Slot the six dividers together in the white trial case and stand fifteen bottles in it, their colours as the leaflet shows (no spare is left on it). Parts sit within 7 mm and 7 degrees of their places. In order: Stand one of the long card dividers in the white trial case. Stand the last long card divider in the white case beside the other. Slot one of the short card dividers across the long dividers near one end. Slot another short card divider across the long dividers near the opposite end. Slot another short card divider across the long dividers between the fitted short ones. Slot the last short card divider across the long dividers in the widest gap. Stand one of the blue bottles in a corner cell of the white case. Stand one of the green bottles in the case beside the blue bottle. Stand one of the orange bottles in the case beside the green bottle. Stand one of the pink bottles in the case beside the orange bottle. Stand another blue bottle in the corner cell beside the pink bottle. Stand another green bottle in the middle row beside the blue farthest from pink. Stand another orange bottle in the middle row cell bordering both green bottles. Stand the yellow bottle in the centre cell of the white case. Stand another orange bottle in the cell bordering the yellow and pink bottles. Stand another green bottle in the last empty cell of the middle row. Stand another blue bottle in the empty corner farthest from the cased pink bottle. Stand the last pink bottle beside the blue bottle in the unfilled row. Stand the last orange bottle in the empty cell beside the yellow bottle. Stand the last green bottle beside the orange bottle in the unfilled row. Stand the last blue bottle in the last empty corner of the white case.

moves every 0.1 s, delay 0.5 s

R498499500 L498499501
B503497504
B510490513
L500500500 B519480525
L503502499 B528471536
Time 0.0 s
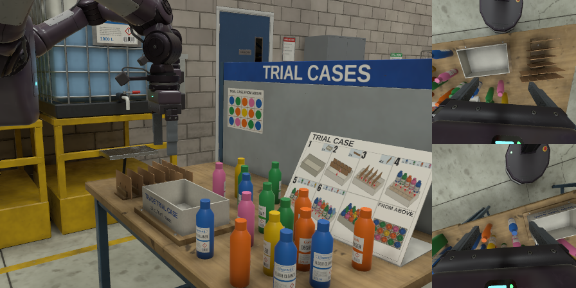C510 R470539461500600500462500593110e431450401 L462528563500600500462500593110e393445593

B535464544
B540460550
R500500499 B543458553
B543459553
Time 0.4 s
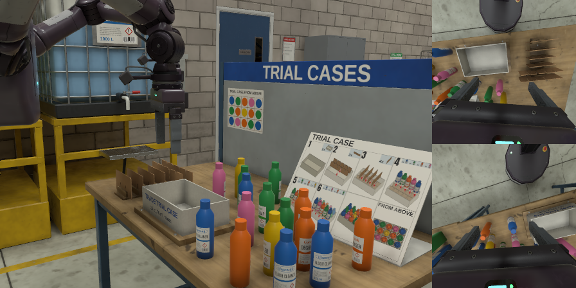C510 R474539463500600500460500592110e434450401 L462527565500600500460500592110e394445593

B540461551
B535466545
B528473536
B519481525
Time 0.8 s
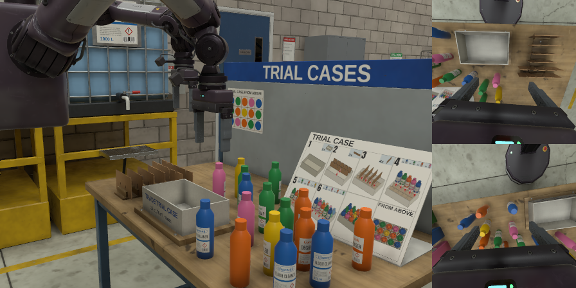C510 R500540472500600500447500585110e466450406 L474528571500600500447500585110e401445590

B510489513
hold
hold
hold
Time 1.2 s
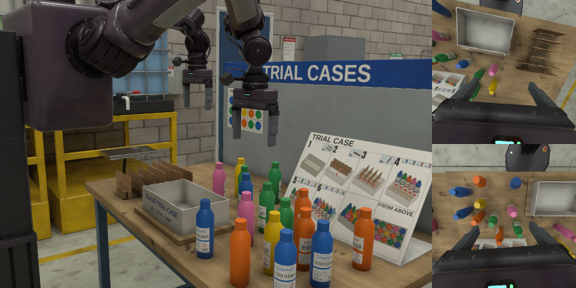C510 R524540487500600500435500576110e502450417 L484528581500600500435500576110e408445589

hold
hold
hold
hold
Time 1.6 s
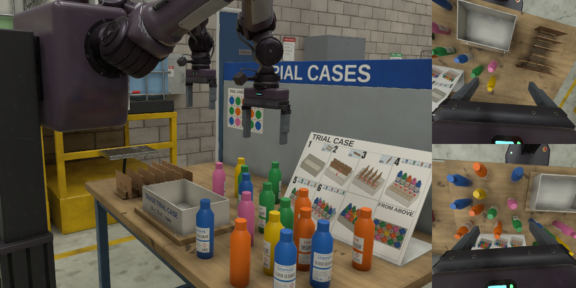C510 R529539491500600500432500574110e513450421 L486528584500600500433500574110e410445589

hold
hold
hold
L498487501500505500460e501488490
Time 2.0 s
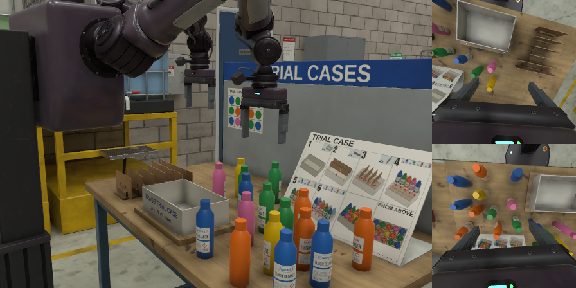C510 R529540491500600500433500574110e512450421 L486528584500600500433500574110e411445588

L498475503500511500460e498479485
L495471506500515500460e495482488
L490475511500518500500e493487492
L486484518500518500460e491491497
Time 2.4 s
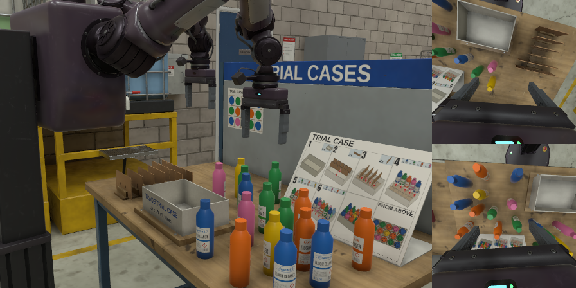C510 R529539491500600500433500574110e512450421 L485528583500600500433500574110e411445588

L483496525500518500460e490496502
L480510531500519500460e489502508
L478519534500519500460e488509514
L477525536500518500463
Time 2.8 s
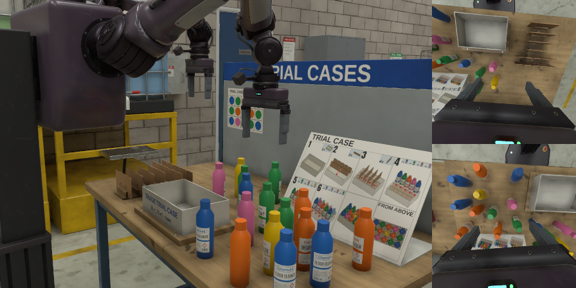C510 R529539491500600500433500574110e512450421 L484518585500600500447500585090e409438584

L476527537500518500500
L475528537500519500500
L475527537500519500500e489521519
L475527538501519499500e489526521
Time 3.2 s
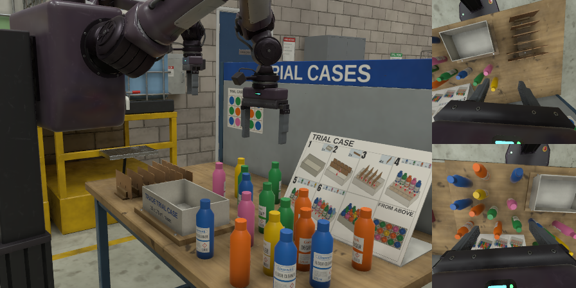C510 R529539491500600500433500574110e512450421 L477519597500600500474500596056e403436585

L475528539501518499500e490524517
L475528538500518500500e493524515
L476528537500519500500e495526514
L478529535501519500500e496528513
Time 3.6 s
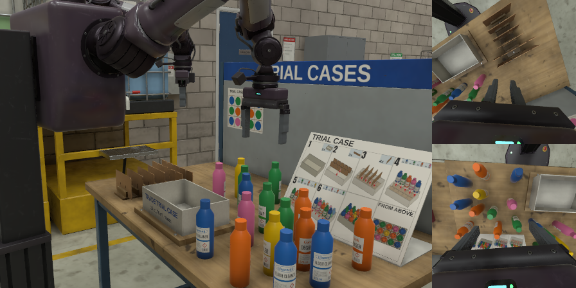C510 R529539491500600500433500574110e512450421 L467531614500600500502500600026e396441592

L479531532501519500500e498526510
L482533527501519500500e501528509
L485536522500519500500e503531508
L488540517500519500500e504533507
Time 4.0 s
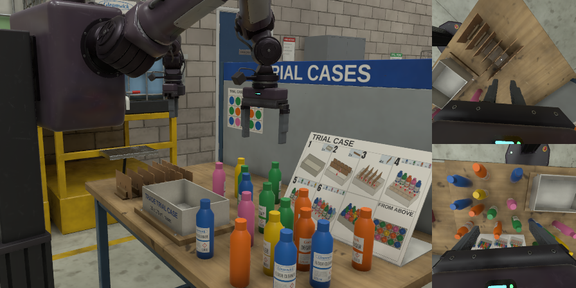C510 R529539491500600500433500574110e512450421 L456544631500600499530501595026e390452600

L491543513501519499500e507533505
L494546507501518500500e508531503
L497544502500516500500e512531501
L500534500500511499500e511524499
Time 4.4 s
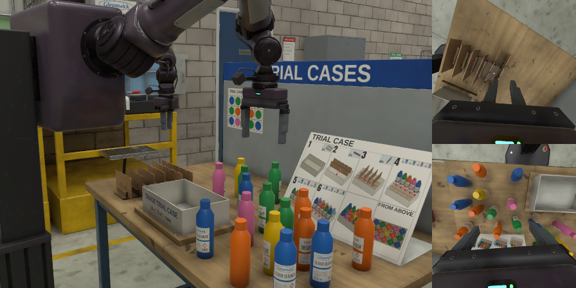C510 R529539491500600500433500574110e512450421 L448558645500600500556500583026e388463605

L500522499501506499500e507516499
L499509499501503500500
L499502498
hold
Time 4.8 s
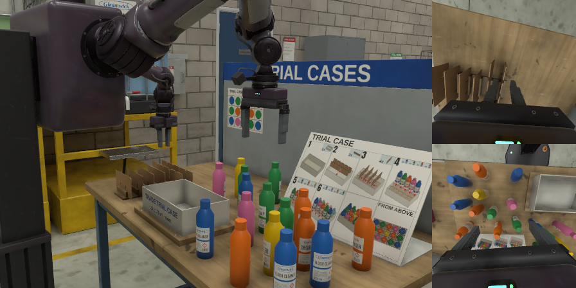C510 R529539491500600500433500574110e512450421 L444579650500600500577501563026e389477608

hold
hold
hold
L498498499
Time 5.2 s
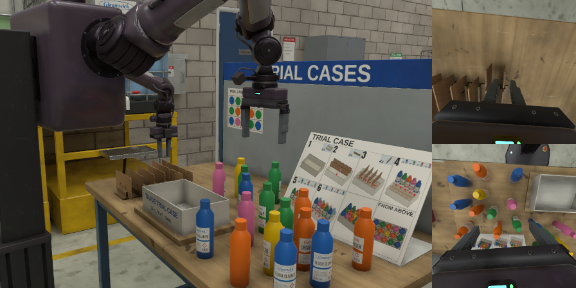C510 R529539491500600500433500574110e512450421 L445587650500600500583500556026e391485608

L498498498
hold
hold
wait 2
R500500498
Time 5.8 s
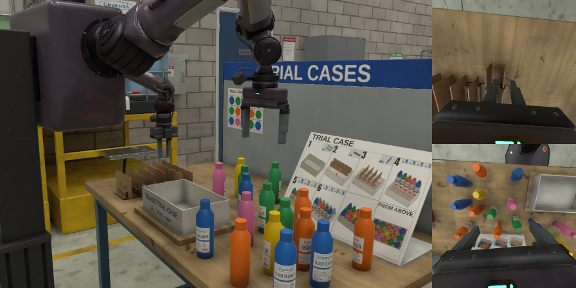C510 R529539491500600500433500574110e512450421 L445587650500600500583500556026e391484608

R501499496501501500500
R502499494
R502499493501502500500e498499497
R503499492502502500500e496499495
R504500490502502500500e496502491
R504501489503503501500e496505490
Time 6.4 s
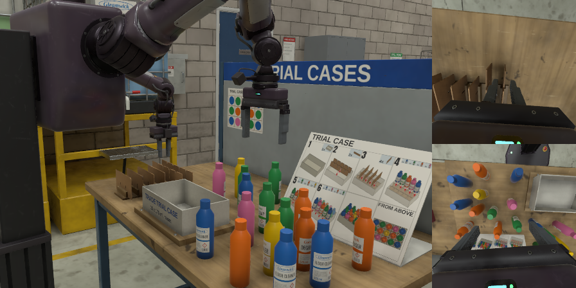C510 R529539491500600500433500574110e512450421 L444587650500600500583500556026e391484608

R503501489503503501500e496506488
R502502489504503501500e495507487
R501503489504503502500e495509486
R500504490505502502500e495511486 L499499499
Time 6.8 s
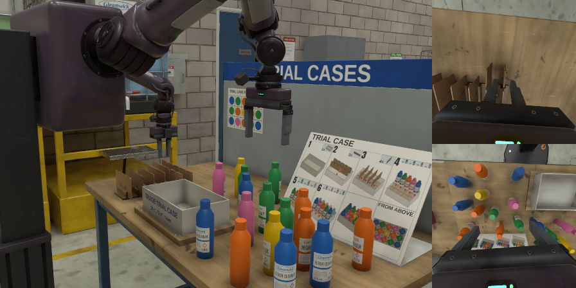C510 R531539488500600503435498576110e511451417 L444587650500600500583500556026e391484608

R498506492506502503500e495513486
R496508495506501503500e496515487
R494509498507500503500e496517488
R491510501508500504500
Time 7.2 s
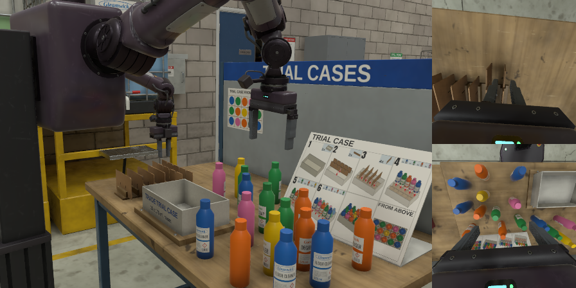C510 R533540484498600508438492578110e509455410 L445587650500600500583500556026e391484608

R488511505508498505500
R486511510508497505500e502524496
R483511515509495504500e502528496
R479511519509493504500e505532499
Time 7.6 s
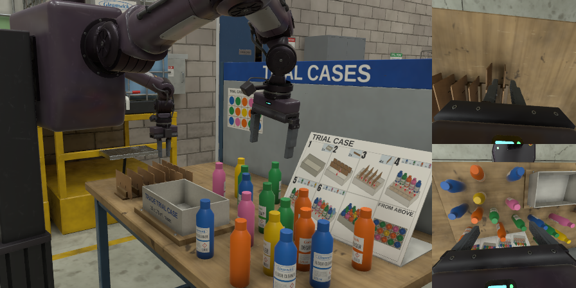C510 R532544481493598517440482578110e506462403 L445587650500600500583500556026e391484608

R476509523509492504500e507532505
R475508527509490504500e510535508
R473507531509488504500e512535513
R471503533509487503500e514531518
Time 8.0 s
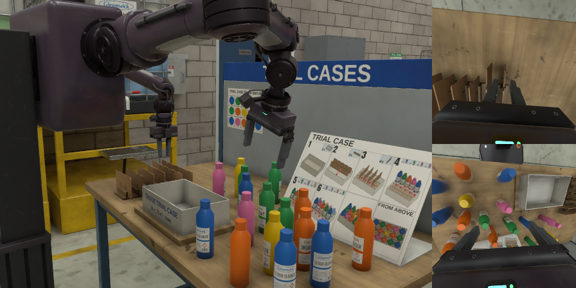C510 R527549485485594530440468573110e505472398 L445587650500600500583500556026e391484608

R468501534509486502500e515525521
R466501533508484501500e517520526
R466498531507483499500e518517530
R466498529506482498500e518512532
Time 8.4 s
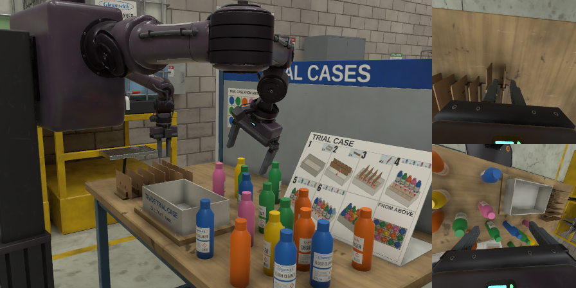C510 R517553497474588540433454559110e507485399 L445587650500600500583500556026e391485608

R466498525505482497500e518506534
R467497522504481496500e517500534
R469499517503481495500e516496535
R472500513502481493500e514492534
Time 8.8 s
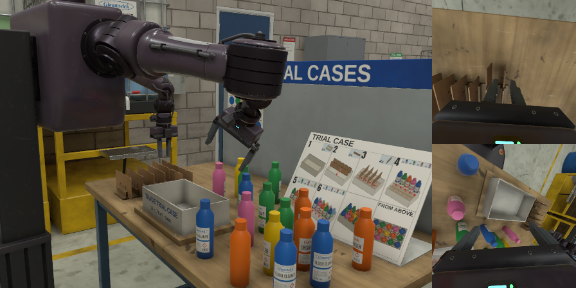C510 R503554512462582543423447535110e513495408 L445587650500600500583500556026e391484608

R476501509502482492500e512488533
R479503505500483492500e510483531
R484504501499483491500e509481533
R490505498499484490500e507480530
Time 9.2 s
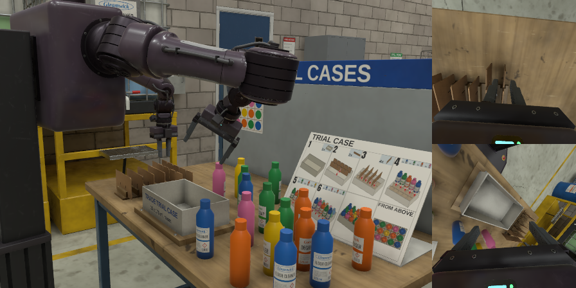C510 R488553523455582536414449507110e521498422 L445587650500600500583500556026e391484608

R494506496498485490500e503475527
R498506494497487490500e502474526
R502506493497488489500e500475524
R506505492497489489500e499475520
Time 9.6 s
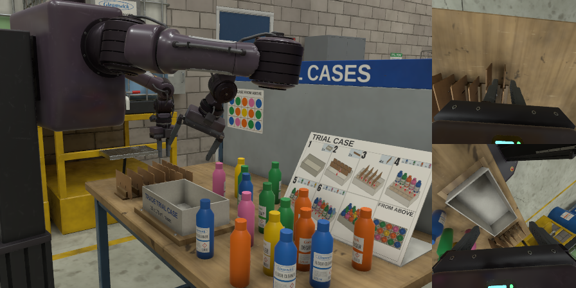C510 R478555527457587525410460482110e526492436 L444587650500600500583500556026e391484608

R509505491497490490500e497477518
R510504490496492490500e497479516
R512503490497493491500e494479515
R513502491497494492500e494479512
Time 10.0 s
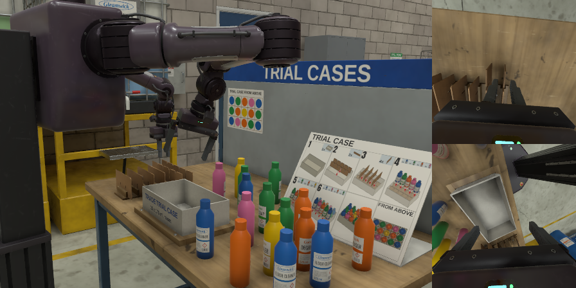C510 R477558525467594513411474463110e528482448 L444587650500600500583500556026e391484608

R512501492497495492500e495483511
R511500493498495493500e495487510
R510500494498496495500e496489507
R508500495498498496500e496490507
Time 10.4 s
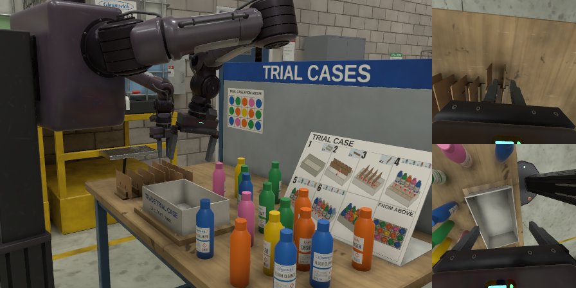C510 R481560522481598504414485451110e527471455 L444587650500600500583500556026e391484608

R506500496499499497500
R503499497499499498500
hold
hold
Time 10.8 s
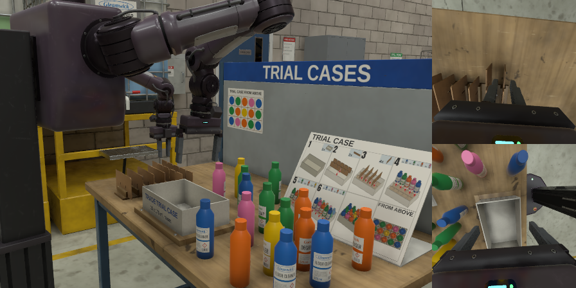C510 R486561519492600499417493445110e525463459 L444587650500600500583500556026e391484608

hold
hold
R499500498
R499499497
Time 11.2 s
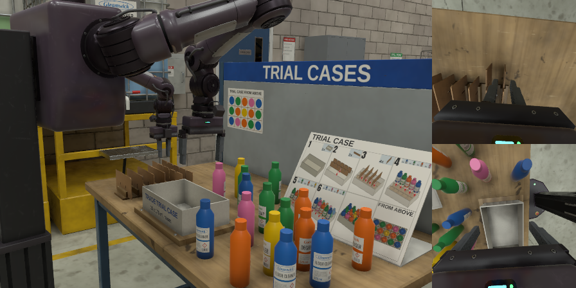C510 R489561518496600497418495443110e523460461 L444587650500600500583500556026e391484608

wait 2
R500500498
hold
L499502498
L500508498
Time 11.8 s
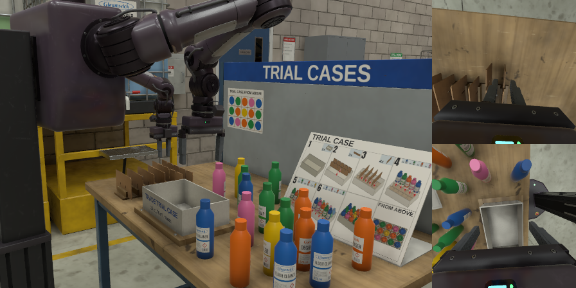C510 R488560518496600497418495443110e523460461 L444587650500600500583500556026e391484608

L500514498
L500517498
L500516498
L500513498
L499509498
hold
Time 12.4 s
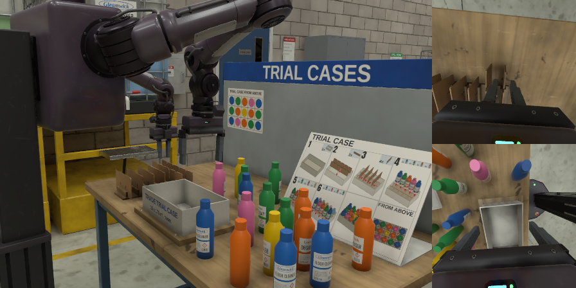C510 R489561518496600497418495443110e523460460 L444589650500600500583500556026e392485608

hold
L499499498500499500474
hold
hold
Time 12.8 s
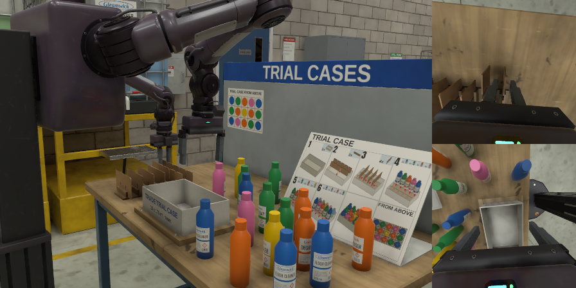C510 R489561518496600497418495444110e523460460 L445596650500600500583500556026e394490607

L500498499
hold
hold
L499499498
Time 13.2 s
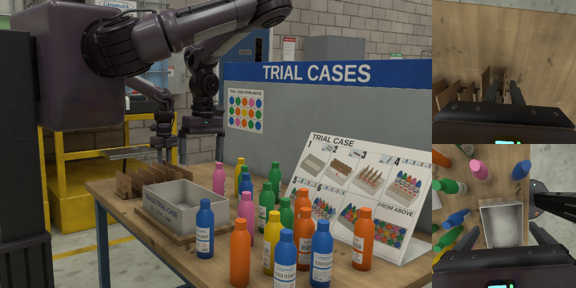C510 R489561518496600497418495444110e523460460 L445597650500600500582500557026e394491607

hold
hold
hold
hold
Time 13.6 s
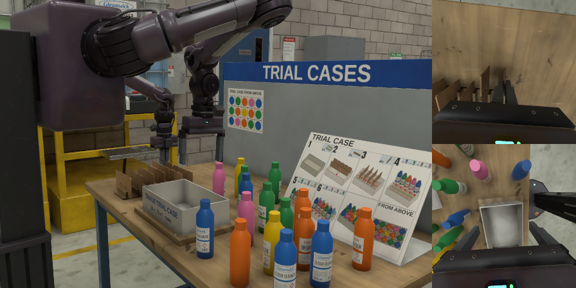C510 R489561518496600497418495444110e523460460 L445597650500600500582500557002e395491607

hold
L499499497
hold
L499499498
hold
R499499499500500500460 L499498498
R499499499500500500460 L499487498
R500500499501500500460 L499472498
R500500498501500500460 L500460493500499500500
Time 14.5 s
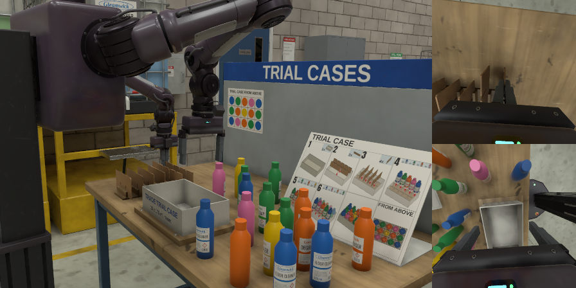C510 R489561518496600497418495444110e523460460 L445597650500600500582500557002e394491607

R499499497500500500460 L501453486500497500500
R499499498500500500463 L503457474500497500500
L505469461500497500500e486484501
L508481452500497500500e491489500
L509489448499497500500e496496500
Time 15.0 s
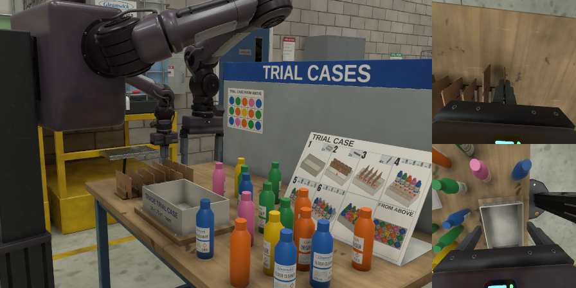C510 R489561518496600497418495443093e523460460 L445592650500600500582500557002e392487608

L509494447499497500500e500500500
L509494447500497500500e506497499
L508495446500497500500
L509494447499497500500
